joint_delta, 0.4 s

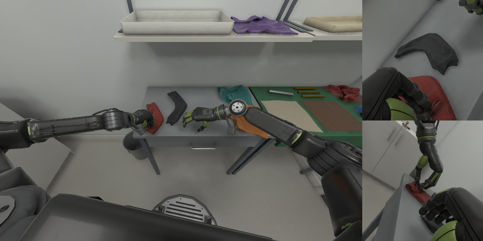R joints 64 34 -76 92 112 -45 -53, 457 23 831, 1 37 -93, 0 93 37, 62, tips 15 8 124, 21 85 126, 4 85 125, -13 86 121, -28 88 109. L joints 70 73 -94 125 31 -42 59, 450 241 801, 16 -5 -99, -93 31 -17, 0, tips 15 -40 123, 21 -55 126, 4 -56 125, -13 -54 122, -28 -56 109. Torso joints 341. Base. Head 10 50. Camera 98 15 1305, 63 11 -77, 17 -98 0

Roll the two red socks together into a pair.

R500500500501500500500501t500500500i500500500m500500500r500500500l500500500 L582426489429748376354502t500502501i500499500m500500501r500498500l500498500 B500500500
